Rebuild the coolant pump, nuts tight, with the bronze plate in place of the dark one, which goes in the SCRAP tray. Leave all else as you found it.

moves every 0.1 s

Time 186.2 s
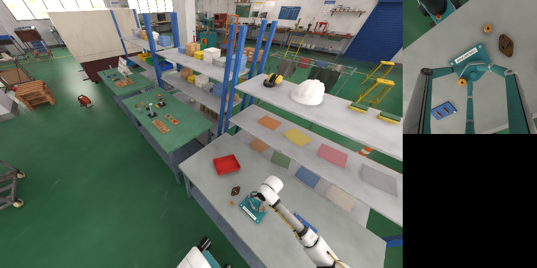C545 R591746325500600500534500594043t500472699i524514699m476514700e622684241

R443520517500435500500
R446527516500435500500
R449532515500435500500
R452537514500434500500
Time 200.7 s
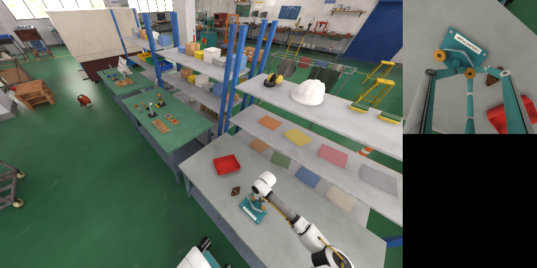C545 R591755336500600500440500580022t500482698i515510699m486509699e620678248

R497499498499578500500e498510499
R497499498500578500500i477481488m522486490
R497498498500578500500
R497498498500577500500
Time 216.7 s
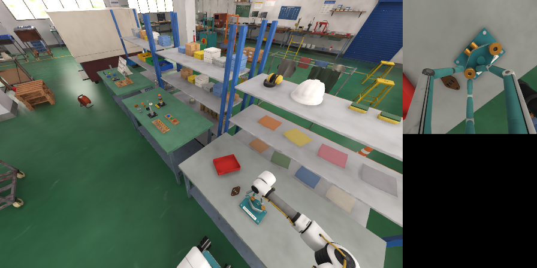C545 R590755337500600499451499413036t500476699i521512700m479512700e620672250

R498499500501424500500t500505500i495497500m504497500
R498499499501424500500e501494500
R498499500500437500500t500505500i495497500m504498500
R498499500500460500500t500505500i499499500m505498500
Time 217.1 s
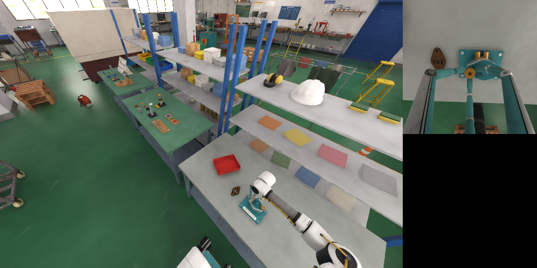C545 R590755337500600500523500403027t500480700i517510700m483510699e620670250

Rt500507498i491494496m508495497
Rt500512496i482489493m515491494
Rt500513495i480487492m517491493
hold
R499498500500503500500t500515494i478485490m519491492
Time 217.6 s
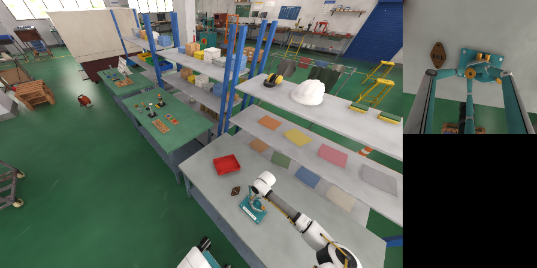C545 R590755337500600500538500407022t500482699i516510699m485508699e620670251

R499498500500523500500t500518493i474482488m523489490
R499498500500545499500t500519493m524488490
R499498500500562499500i473483488e500504499
R499498500500569499500
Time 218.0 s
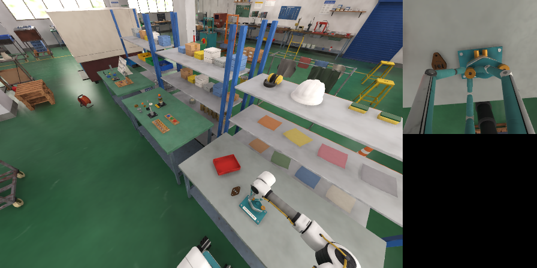C545 R590756337500600500499500400022t500483698i516510699m486508698e620671250

R499498500500571500500
R499498499500572500500e500505499
R499498499500572500500
R499498499500572500500t500520493i471482487m526487489
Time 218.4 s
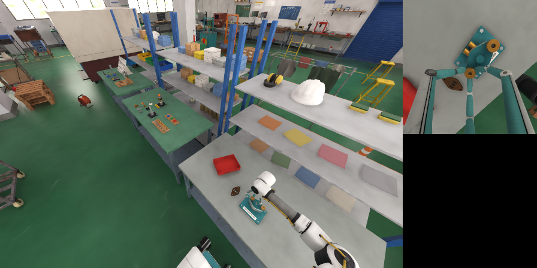C545 R590756337500600500433500426022t500483698i516509699m486508698e620673250

R499498499500572500500t500523491i468480484m529486486
R498498499500572500500t500526490i465478482m533484484e500507498
R498498499499572500500t500527489i463476480m535483483
R498498498499570500500
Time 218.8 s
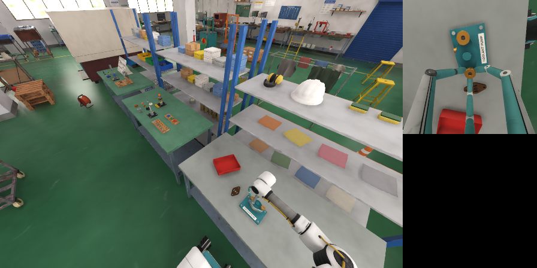C545 R590755337500600500400500510021t500483698i515510699m486508698e620675249

R497498498499562500500
R497498498500552500500
R497498498500545500500e500503499
R497498499500542500500
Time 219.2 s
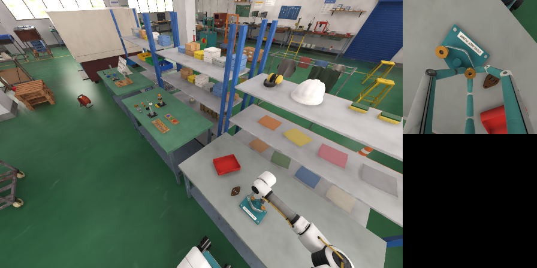C545 R591755336500600500427500568021t500483698i516510699m486509698e620678249

R497498499500541500500
R496498499500541500500i461478480m533479483
R496498499500541500500t500526490i461480480m532478483
R496498500500541500500
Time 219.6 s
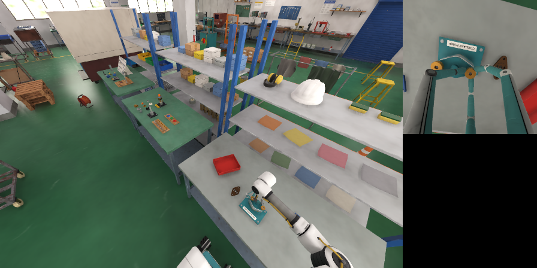C545 R591755336500600500461500592021t500484698i517507699m488511698e619679248

R496498500499541500500i460481480m531477483
R496498500499541500500e498504501
R496498500500541500500
R497498500500541500500
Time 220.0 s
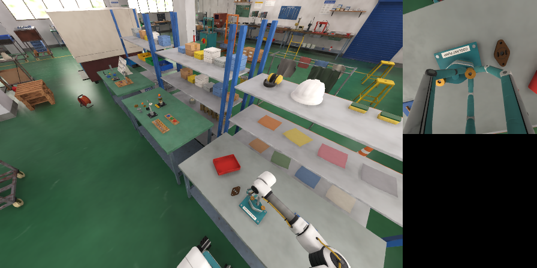C545 R590756336500600500514500599021t500484698i516508699m487510698e619681249

R497498500500541500500i460481480m532476483
R497498500500539500500
R497498500500532500500i459482479
R497498501500524500500
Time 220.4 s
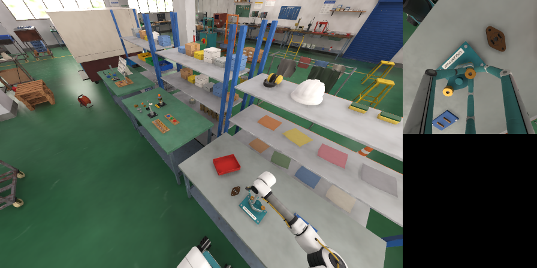C545 R590756336500600500555500583021t500484698i517508699m487511698e618684249

R497498501500518500500i459483480m531475483
R497498501500515500500
R498499500500495500500
Rt501525490i458484479m530474482
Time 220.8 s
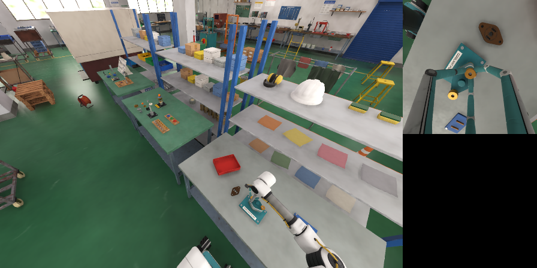C545 R590756337500600500567500574021t500484698i516508699m487511698e618685249

hold
hold
hold
Rt500513496i479491492m517487493
Rt500499500i500500501m501500500
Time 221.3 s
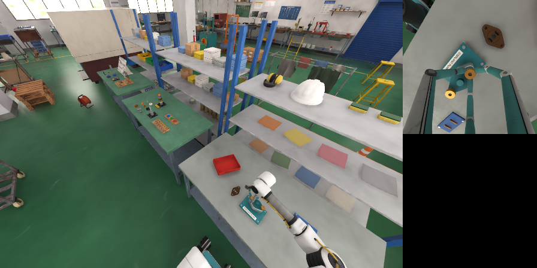C545 R590756337500600500561500580022t500483698i515509699m485510699e618685249

Ri501500500m499500500
Rt500499500i501501500m499500500
Rt500499500i501501499m499500500
Rt500498500i501501500m498500500
Rt500497500i502501500m498501500
Rt500499500
Rt500498501i502501500m498501500
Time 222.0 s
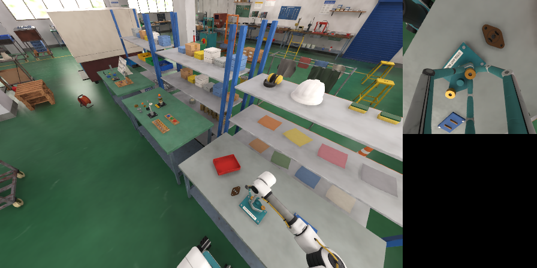C545 R590756337500600500561500579030t500479698i519511699m482512699e618685249

Rt500498501i502501500m497501500
R499495500t500497501
R499490500
R499482500
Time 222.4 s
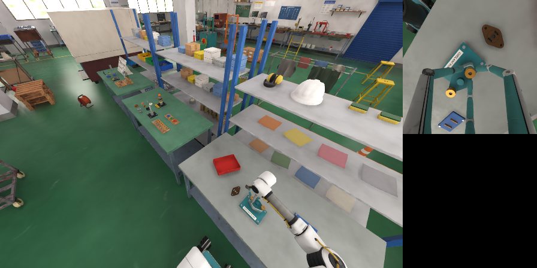C545 R591755336500600500561500579036t500476699i521512699m479513699e618684249

R499476500t500499500
R499475500
R498479500
R498485500
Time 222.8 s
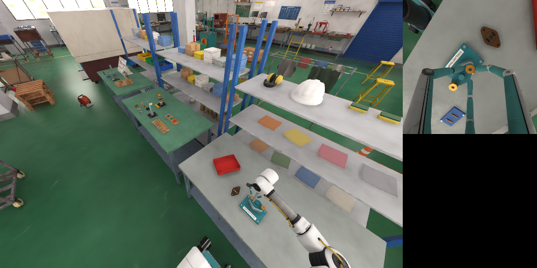C545 R591747336500600500561500579036t500475699i521512699m479513699e619681249

R498491500
hold
hold
hold
hold
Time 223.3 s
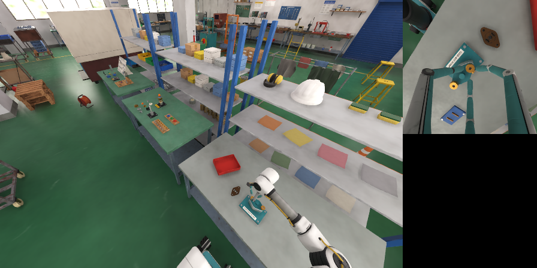C545 R591745336500600500561500579036t500475699i521512699m479513699e619680249

B500506500
B501517500
B502530500
B503542500
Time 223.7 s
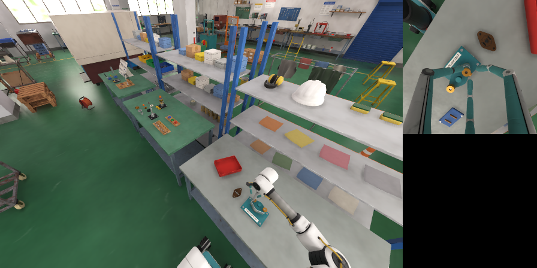C545 R588745339499600501561500579037t500475699i521512699m479513699e616680252

B503552500
B503559500
B503563500
B504565500
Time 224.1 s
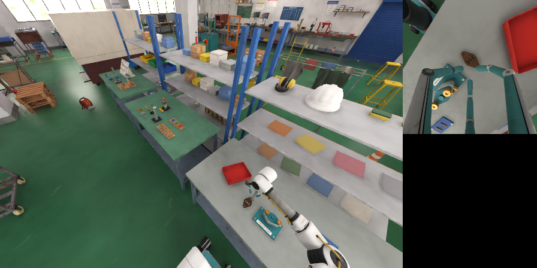C545 R589745338500600500561500579037t500475699i521512699m479513699e619680250

B504565500
B504563501
B503559501
B503552500
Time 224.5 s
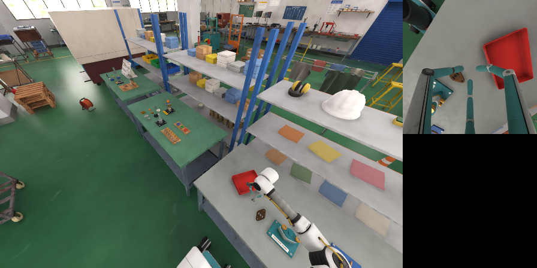C546 R591745336500600500561500579037t500475699i521512699m479513699e622680246

B502544500
B502533500
B501522500
hold
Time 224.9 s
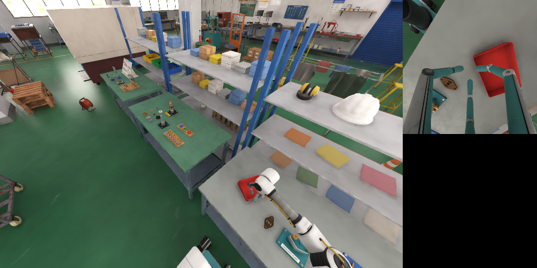C546 R593745334500600500561500579037t500475699i521512699m479513699e623680245

hold
hold
hold
hold
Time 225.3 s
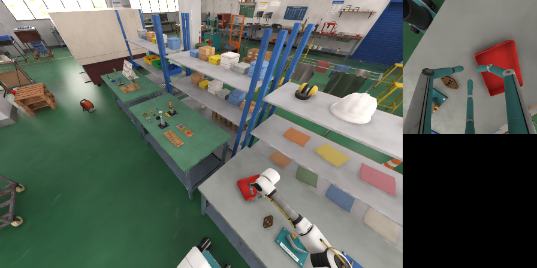C545 R591745336499600500561500579037t500475699i521512699m479513699e620680249

hold
hold
hold
hold
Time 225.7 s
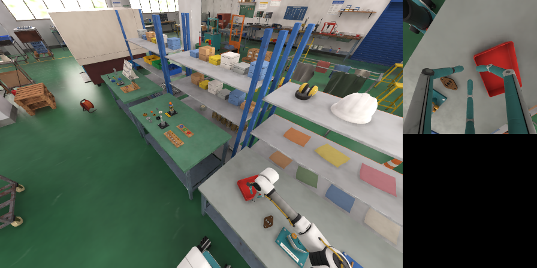C545 R590745336500600500561500579037t500475699i521512699m479513699e619680249

hold
hold
R499491500t500498500i503501500m498501500
R499485499
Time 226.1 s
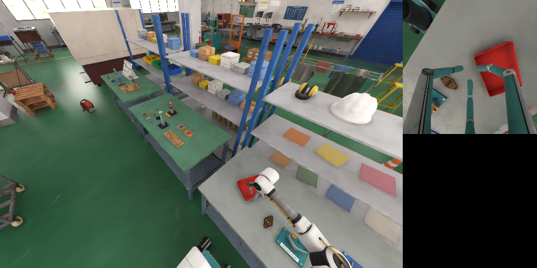C545 R591744336499600500561500579039t500474699i523513699m478513699e619680249

R504485495500502500500t500498500i502501500
R511494489500503500500m499500500
R520507481500505500500
R527519476500506500500
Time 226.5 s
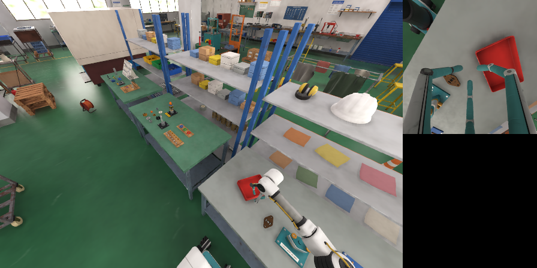C545 R595743332500600500564500577042t500473699i524513699m477514699e622679246

R533529471500506500500
R536535468500507499500
R538538467500507500500
R538539466500507499500e511514460
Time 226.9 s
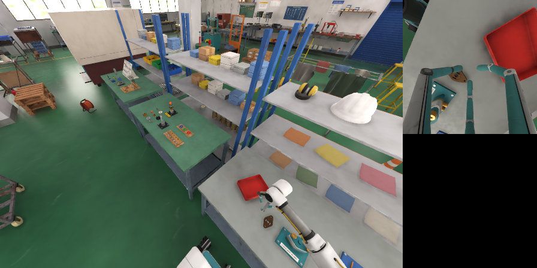C545 R607755322499600500570500572042t500473699i524513699m477514699e626685233

R538540467500507500500e509513461
R537540467499506499500e507512464
R531539472500506500500e504513470
R524537478500505499500
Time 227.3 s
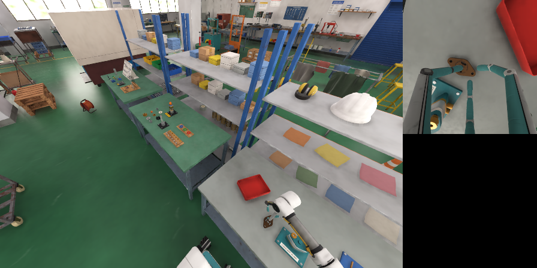C545 R618767313500600500574500567042t500473699i524513699m476514699e628689222

R514531487
R506523494
R501513499
hold
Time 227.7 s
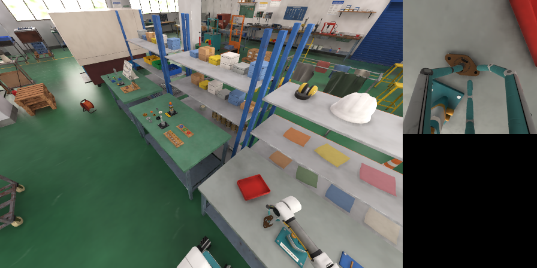C545 R622776310500600500576500565042t500473699i524513699m476514699e627692218

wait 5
R498498500
hold
hold
R498500501
R497501501
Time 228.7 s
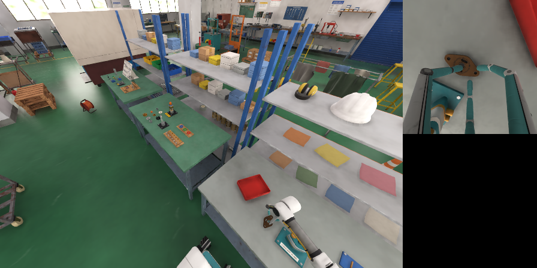C545 R622777310500600500576500565042t500473699i524513699m476514699e627693218

R497503502
R498504501
R498505501
R499505500
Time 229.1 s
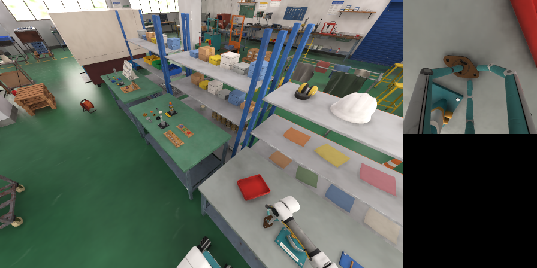C545 R621778310500600500576500565042t500473699i524513699m476514699e627694219

R499505500
R499505500
R498505500
R498505500
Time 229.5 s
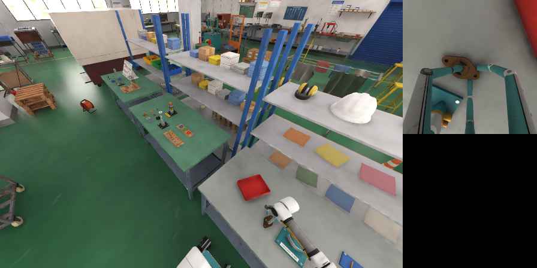C545 R622780310500600500576500565042t500473699i524513699m476514699e626694219

hold
R498502500
R499499500
R498499500
hold
Rt500499501
hold
Rt500498501
Rt500501500i499499500m501499500
Rt500507500i494497500m506497500
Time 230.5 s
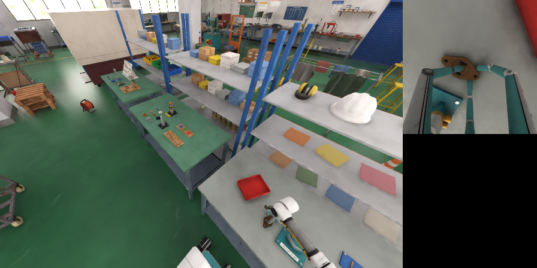C545 R621781310500600500576500565041t500474700i524513699m476514699e626695219

Rt500512500i490494500m510494500
Rt500501500i494497500m501500500
Rt500512495i485491494m516490494
Rt500527488i467480483m535479483
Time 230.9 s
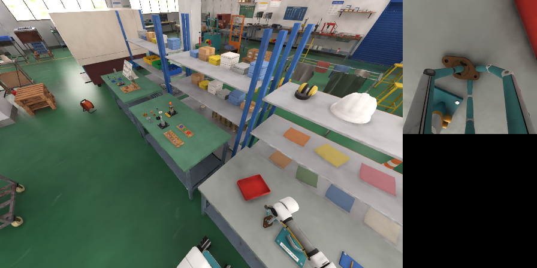C545 R621781310500600500576500565035t500476700i520511700m479512700e626695219

Rt500536485i458476478m543475478
Rt500534486
Ri459477479
Rt500531487i459477478m542477478
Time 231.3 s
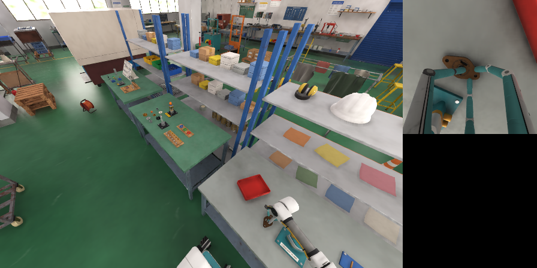C545 R622780311501600501576499565027t500482697i518510698m482510698e627695220

Rt500532487i458476477m543476477
Rt500533486i457475476m544475476
Rt500534485i455475475m545475475
R499499499
R499491499
R499479499
R499464500t500531487i459477478m542477478
